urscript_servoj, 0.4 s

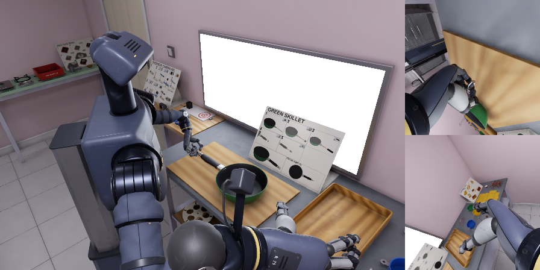R joints -2 57 71 123 85 -94 81, 372 -467 570, 64 67 -38, 68 -72 -12, 96, tips 15 -12 123, 21 106 124, 4 106 125, -13 107 122, -28 104 102. L joints -28 52 22 79 99 -85 146, 322 491 67, 70 -51 -50, 71 38 59, 0, tips 17 -35 106, 18 -56 108, 6 -43 74, -10 -41 66, -22 -39 60. Torso joints 816. Camera 157 -747 949, 12 84 -53, 98 -19 -7
servoj([-0.0425, 0.9864, 1.2414, 2.1515, 1.4909, -1.6416, 1.4165]) # right
rq_move(0) # right
set_thumb([0.015, -0.012, 0.123]) # right
set_index([0.021, 0.106, 0.124]) # right
set_middle([0.004, 0.106, 0.125]) # right
set_ring([-0.013, 0.107, 0.122]) # right
set_little([-0.028, 0.104, 0.102]) # right
servoj([-0.4915, 0.9044, 0.3813, 1.3835, 1.7201, -1.4813, 2.5445]) # left
rq_move(255) # left
set_thumb([0.017, -0.035, 0.106]) # left
set_index([0.018, -0.056, 0.108]) # left
set_middle([0.006, -0.043, 0.074]) # left
set_ring([-0.010, -0.041, 0.066]) # left
set_little([-0.022, -0.039, 0.060]) # left
set_torso([0.816])

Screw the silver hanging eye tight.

servoj([-0.0428, 0.9882, 1.2368, 2.1519, 1.4888, -1.6382, 1.4185]) # right
servoj([-0.5832, 0.6244, 0.6129, 1.4286, 1.7256, -1.2855, 1.7067]) # left
set_thumb([0.017, -0.039, 0.106]) # left
set_index([0.019, -0.051, 0.108]) # left
set_little([-0.021, -0.039, 0.060]) # left
